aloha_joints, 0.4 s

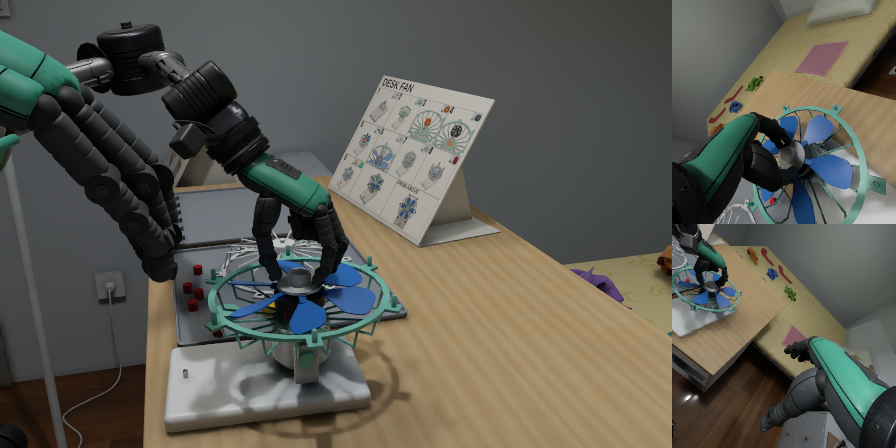R joints 107 79 -51 126 -80 89 -154, 419 -239 322, 0 0 -100, 91 42 0, 96, tips 15 -12 123, 21 106 124, 4 106 125, -13 107 122, -28 104 102. L joints 120 57 -102 124 65 -70 67, 518 140 146, 0 0 -100, -100 9 0, 36, tips 15 -22 124, 24 -72 125, 7 -72 125, -10 -40 66, -22 -40 58. Torso joints 160. Base. Camera 574 -510 442, -2 94 -34, 100 2 -1
[2.102, 0.995, -1.778, 2.165, 1.133, -1.226, 1.175, 0.37, 0.015, -0.022, 0.124, 0.024, -0.072, 0.125, 0.007, -0.072, 0.125, -0.010, -0.040, 0.066, -0.022, -0.040, 0.058, 1.863, 1.376, -0.897, 2.195, -1.398, 1.560, -2.695, 1.00, 0.015, -0.012, 0.123, 0.021, 0.106, 0.124, 0.004, 0.106, 0.125, -0.013, 0.107, 0.122, -0.028, 0.104, 0.102, 0.160, 0.000, 0.000, 0.000]

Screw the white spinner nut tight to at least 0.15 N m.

[2.095, 0.660, -1.768, 1.984, 1.199, -1.795, 2.049, 0.27, 0.015, -0.026, 0.124, 0.024, -0.069, 0.125, 0.007, -0.068, 0.125, -0.010, -0.040, 0.065, -0.021, -0.039, 0.059, 1.865, 1.374, -0.895, 2.194, -1.396, 1.563, -2.694, 1.00, 0.015, -0.012, 0.123, 0.021, 0.106, 0.124, 0.004, 0.106, 0.125, -0.013, 0.107, 0.122, -0.028, 0.104, 0.102, 0.159, 0.000, 0.000, 0.000]
